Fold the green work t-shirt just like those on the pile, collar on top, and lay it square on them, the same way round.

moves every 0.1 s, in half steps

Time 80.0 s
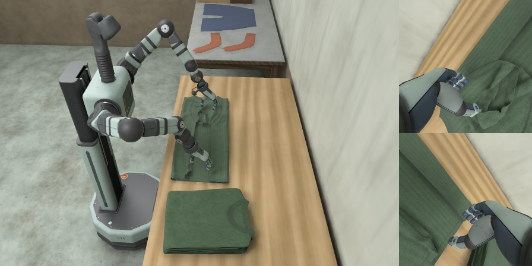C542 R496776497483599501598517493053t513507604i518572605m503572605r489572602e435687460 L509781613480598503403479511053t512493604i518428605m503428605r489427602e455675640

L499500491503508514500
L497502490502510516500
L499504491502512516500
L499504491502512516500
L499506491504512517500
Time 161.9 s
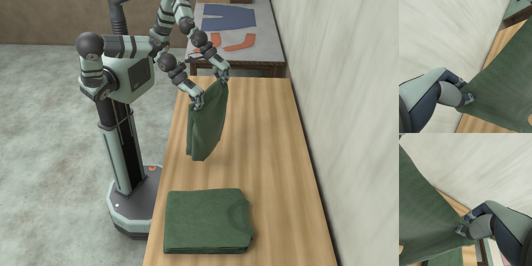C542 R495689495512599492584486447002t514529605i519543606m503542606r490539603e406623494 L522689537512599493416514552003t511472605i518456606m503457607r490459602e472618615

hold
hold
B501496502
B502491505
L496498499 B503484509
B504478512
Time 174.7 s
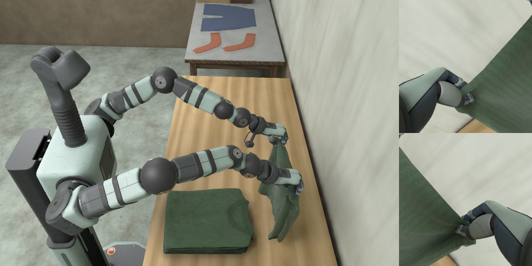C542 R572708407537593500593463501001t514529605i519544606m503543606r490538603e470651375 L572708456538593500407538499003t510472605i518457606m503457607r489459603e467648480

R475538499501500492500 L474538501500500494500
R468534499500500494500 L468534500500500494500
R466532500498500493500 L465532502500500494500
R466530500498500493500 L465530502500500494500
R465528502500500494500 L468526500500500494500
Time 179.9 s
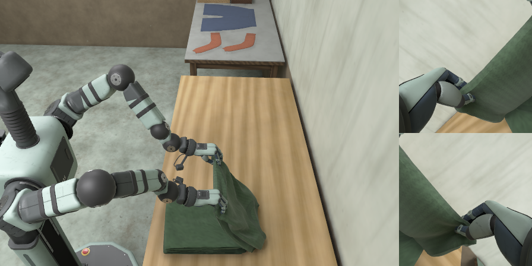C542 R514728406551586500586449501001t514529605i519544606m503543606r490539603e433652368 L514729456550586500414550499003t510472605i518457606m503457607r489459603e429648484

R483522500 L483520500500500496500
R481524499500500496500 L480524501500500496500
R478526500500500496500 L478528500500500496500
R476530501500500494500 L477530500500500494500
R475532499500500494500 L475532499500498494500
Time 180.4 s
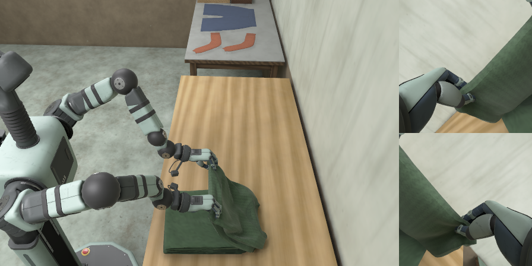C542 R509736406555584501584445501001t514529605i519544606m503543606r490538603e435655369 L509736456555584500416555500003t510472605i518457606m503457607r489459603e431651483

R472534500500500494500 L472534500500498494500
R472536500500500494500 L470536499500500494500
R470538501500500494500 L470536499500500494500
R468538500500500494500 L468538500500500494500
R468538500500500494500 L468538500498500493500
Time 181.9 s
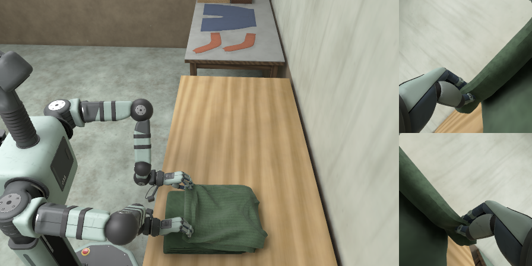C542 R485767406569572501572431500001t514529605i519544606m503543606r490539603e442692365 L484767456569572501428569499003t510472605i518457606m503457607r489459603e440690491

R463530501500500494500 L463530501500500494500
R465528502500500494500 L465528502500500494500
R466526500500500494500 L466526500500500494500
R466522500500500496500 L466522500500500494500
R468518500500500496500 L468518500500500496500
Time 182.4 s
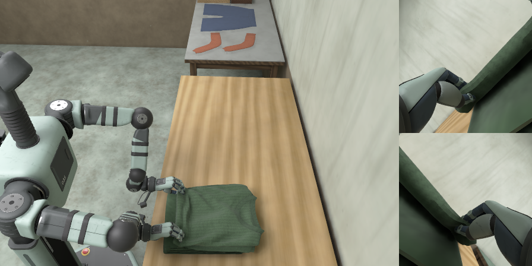C542 R476774406573569501569427500001t514529605i519544606m503543606r490539603e441702366 L476774456573568501432573499003t510472605i518457606m503457607r489459603e438701492

R470514499500500496500 L470514501500500496500
R470510499 L470510499
R474508501 L474508501
R478506500501500498500 L478506500
R485504501 L485504501
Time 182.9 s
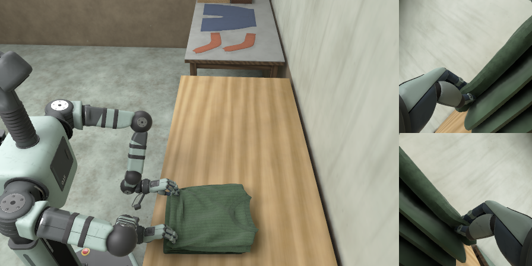C542 R470776406574567501567426500001t514529605i519544606m503543606r490539603e439708365 L470776455574567501433574499003t510472605i518457606m503456607r489458603e437706493

hold
hold
L498500499500500500500
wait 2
R496498500 L495500502
R493498502 L492498503
R490498503 L490498505
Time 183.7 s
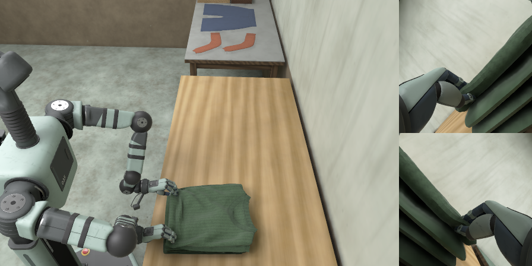C542 R470776406574567501567426500001t514529605i519544606m503543606r490539603e439708365 L469776456574567501433574500003t510472605i518457606m503456607r489458603e437706493

R489496502 L487498506
R489496502 L489498506
R490496503 L492498503
R495498502 L495498502
hold
hold
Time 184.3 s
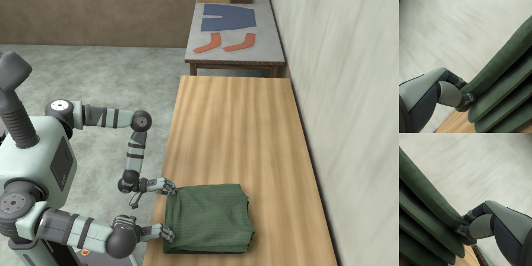C542 R468776406574567501567426500001t514529605i519544606m503543606r490539603e439709365 L467776457574567501433574500003t510472605i518457606m503456607r489458603e437707495

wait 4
Rt503533483i497480490m501491494r500502500 Lt506466483i497520490m501511493r501503498
Rt501515493i499496497m500503498r499510501 Lt504484494i499501499m500498497r500493500
Rt499492499i499514500m501520501r499520501 Lt502506499i499485500m500482500r500484500
Rt499483500i499518500m500521500r499526501 Lt502515500i499480500m500483499r500481500
Rt499480500i499518499m502518499r501518499 Lt502519500i499481499m500486499r501485499
Rt500486500i499513498m501508498 Li500487499m500491499r500491499
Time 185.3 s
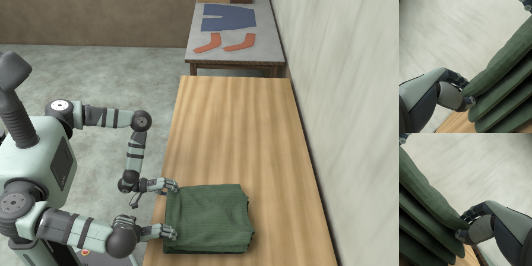C542 R468776406574567501567426500030t513520604i518561606m503563606r489563604e439709365 L467776457574567501433574499029t512480604i517439606m504439606r490440603e436707495

Rt500491500i500505499 Li500495499r500494500
Rt500493500 Lt500508500i500500499
Li500501500r500498500
Rt500494500 Lt500506500
Rt500495501m500500501
R497498501t500495501 L498498499
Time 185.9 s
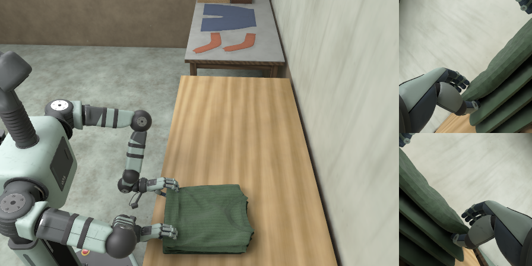C542 R468776406574567501567426500040t513514604i518566605m504566605r490566603e439709365 L467776457574567501433574499040t513487604i517434605m503434606r490434602e437707495

Lt500505501
R498496499 L498496499
R498496499 L498496499
R498494499 L498494499
R498494499 L497494501
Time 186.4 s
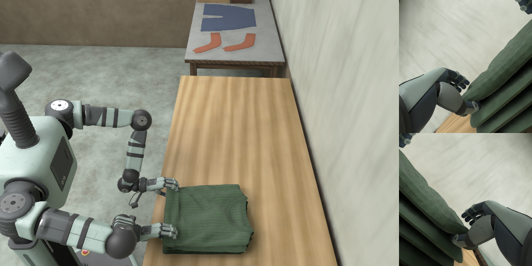C542 R468775406574567501567426500042t513511605i518566605m504566606r490566603e439708364 L467775457574567501433574499043t513489605i517434605m503434606r490434602e437706495

R498494499 L497494501
R498494499 L498494499t500501500
R497494501t500499500 L498494499
R497494501t500502500 L498494499t500498500
R498494499t500503500 L498494499t500497500
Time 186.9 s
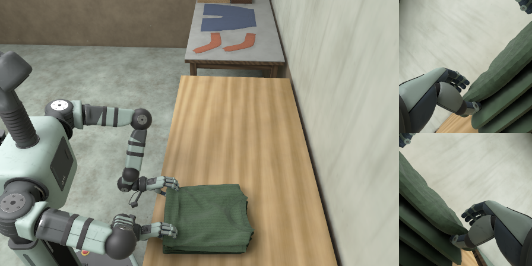C542 R468774406574567501567426500043t513510605i518566605m504566606r490566603e439708363 L467774457574567501433574499043t513490605i517434605m503434606r490434602e437705496

R498494499t500503500 L498494499t500497500
hold
R499496502t500502500 L498496499
L498496499
R498496499
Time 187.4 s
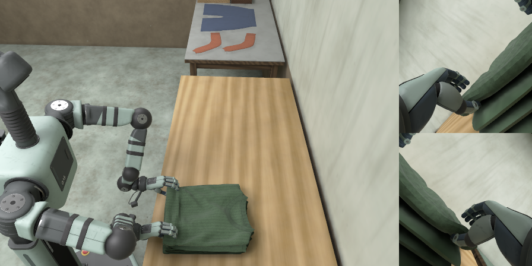C542 R468773407574567501567426500041t513513605i518566605m504566606r490566603e439707363 L467773457574567501433574499041t513488605i517434605m503434606r490434602e437705497

hold
L497498501
hold
hold
L498498499
hold
hold
R500500500
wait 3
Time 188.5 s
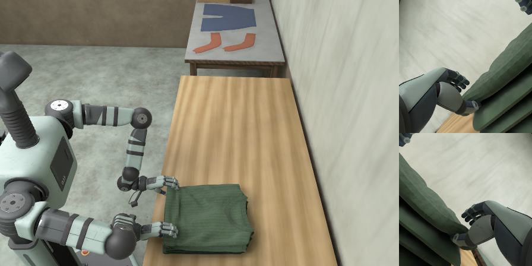C542 R468773406574567501567426500040t513513605i518566605m504566606r490566603e439707363 L467773457574567501433574499041t513488605i517434605m503434606r490434602e437705497

R494498500499500502500 L494498500499500502500
R487498499500500506500 L489498500500500504500
R483498500501500509500 L485498501501500509500
R483498500500500511500 L483498500500500511500
R481498499499500513500 L481500499499500513500
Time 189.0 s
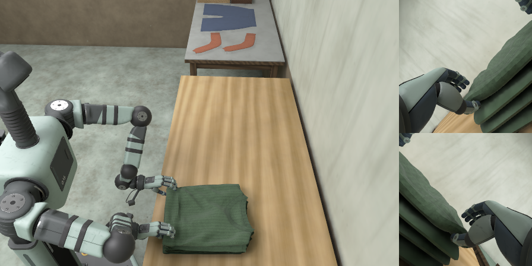C542 R465773406569572501572431500040t513513605i518566605m504566606r490566603e438707360 L464773457569572500428569499041t513488605i517434605m503434606r490434602e436704499

R478500500499500515500 L478500500499500515500
R477500500500500517500 L478498502501500515500e492500527
R476498501500500517500 L477498500500500517500
R477498500500500517500e487506467 L477498500501500520500
R478498500501500520500 L478498500501500520500
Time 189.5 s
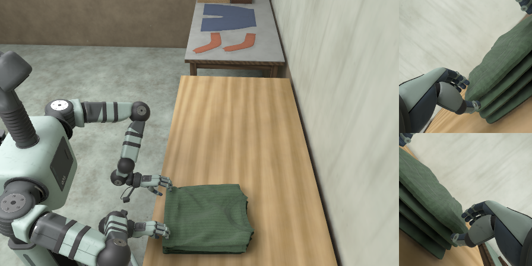C542 R459773406559581500581441501040t513513605i518566605m504566606r490566603e436708353 L459773457558581500419558499041t513488605i517434605m503434606r490434602e434704506

R483496500501500520500 L483496500499500519500
R487494499499500519500 L487494501499500519500
R489490500499500519500 L489490500501500520500
R489484500502500518500 L489486500502500518500
R492482499502500518500 L491482501500500517500
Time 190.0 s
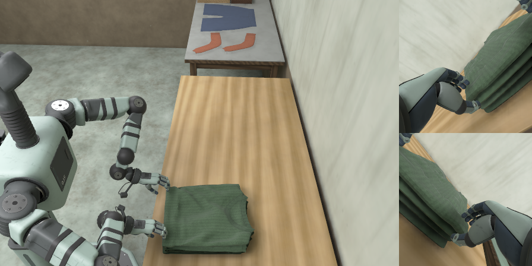C542 R456772406543590500590457500040t513513605i518566605m504566606r490566603e431710342 L455772457543590501410543499041t513488605i517434605m503434606r490434602e429705517

R494482498501500515500 L495482502499500515500
R496484499500498511500 L497482501499500513500
R498486499499498508500 L497486501501500509500
L499492502
hold
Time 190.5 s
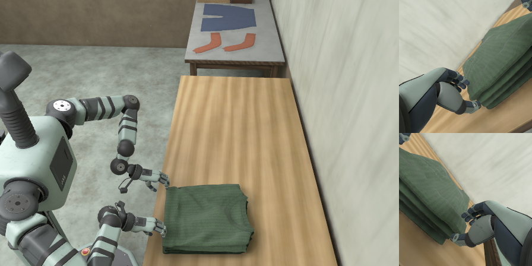C542 R455768406534594500594466501040t513513605i518566605m504566606r490566603e423716334 L454768457534594501406534499041t513488605i517434605m503434606r490434602e420710527

hold
L498498499
R498498499
hold
R498496499t500498500i500501500m500501500r500502500 L497498501t500501500i500498500m500498500r500498500
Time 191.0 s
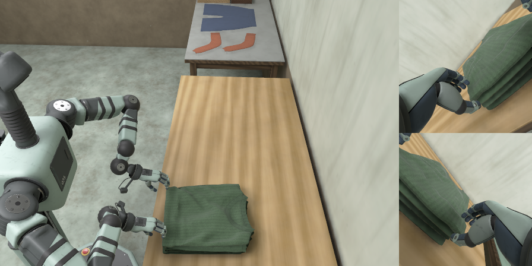C542 R455768406535594500594465501040t513513605i518566605m504566606r490566603e423715334 L455768457534594501406534499041t513488605i517434605m503434606r490434602e420710527

R500492496502500501500t500495500i500505500m500505500r500505500 L500492504499500502500t500505500i500495500m500495500r500494500
R502484490501500503500t500491500i500508500m500508500r500509500 L502484507t500508500i500491500m500492500r500491500
R503476486t500489500i500511500m500511500r500511500 L502476511t500511500i500489500m500490500r500489500
R504470484499500502500t500488500i500511500m500511500r500511500 L504470512499500502500t500512500i500489500m500489500r500489500
R506466483501500503500t500488499i500511500m500511499r500511499 L507466516t500512500i500489500m500488500r500489500
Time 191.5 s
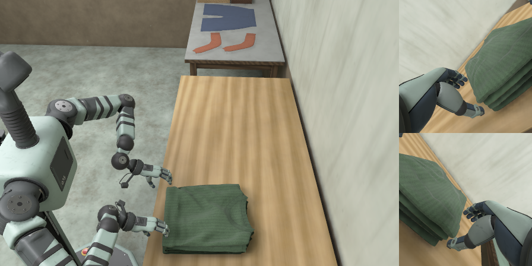C542 R456764403533594500594467501063t513502605i518577605m504577606r490578603e418717328 L456764459533594500406533499064t513498605i517422606m503423606r490422602e413713532

R507462481501500503500t500489499m500511500r500509499 L508462518501500503500t500511499i500492500m500488500r500490500
R508458479499500502500t500491499i500508499m500509500r500507500 L508456518501502503500t500508498i500493498m500491499
R511456476499500502500i500506499m500506500r500505500 L509456521501502503500i500496499r500495500e418582501
R512454475499500502500r500504500 L512454524501502503500e427588478
R511454472499500502500 L511454526501500503500m500499500e448576463
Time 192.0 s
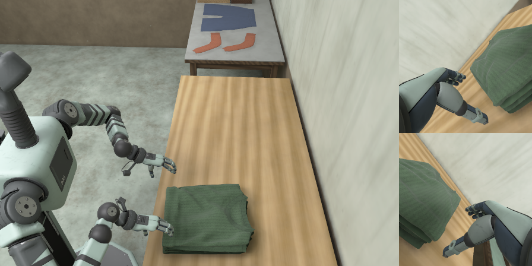C542 R459753398530595501595470500081t513490603i518589604m504589605r490589602e404728324 L458753464530595500405530499081t513510603i517412605m503411605r489410602e394731534

R511454472499500504500 L512454524501500503500e477556459
R513456473 L513456522501500503500e501536464
R511458476499500502500e500524523 L511458521501500503500e515518472
R510458478499500502500e515506517 L509460521501500503500e524504481
R507462481e522496510 L506464517501500503500e528494489
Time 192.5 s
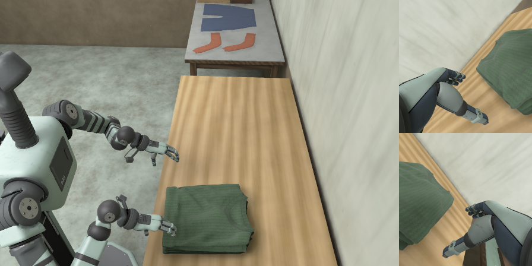C542 R463741391527596501596473500081t513489603i518590604m504589605r489590602e400737329 L462741471527596500404527499081t513511603i518411604m503410605r489410602e394740526

R506468483499500502500e523490507 L506468513e527492491
R504474484e522490504 L505472510e510508478
R502480488499500502500e516492504 L503478510501500503500e494530466
R500486494e509494504 L500488506e492526471
Re506498502 L499496504e496512488
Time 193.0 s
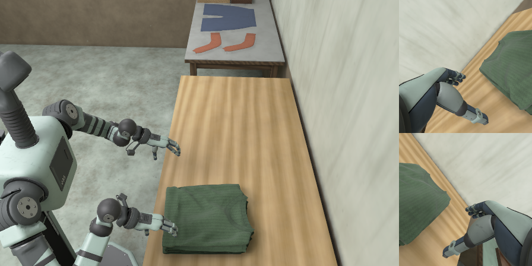C542 R464736388526597501597474501081t513489603i518589604m504589605r489590602e404735330 L463735473525597500403525499081t513511603i518411604m503410605r489410602e395742521

hold
hold
hold
hold
hold
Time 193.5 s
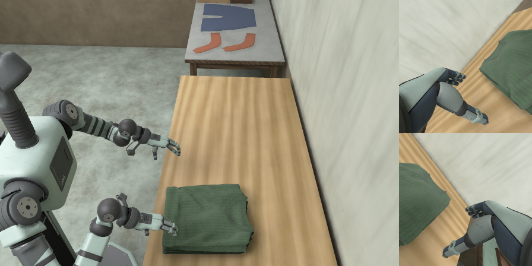C542 R464736388526597501597474500081t513489603i518589604m504589605r489590602e404734330 L463736473526597500403526499081t513511603i518411604m503410605r489410602e395743521

hold
hold
hold
hold
hold
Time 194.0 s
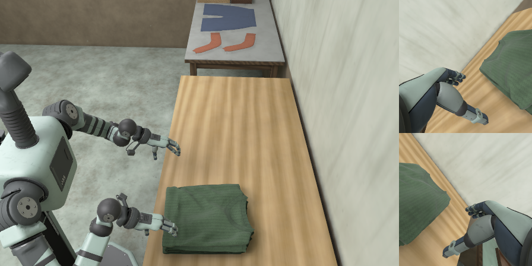C542 R464736388526597501597474500081t513489603i518589604m504589605r489590602e404734330 L463736473526597500403526499081t513511603i518411604m503410605r489410602e395743521

done
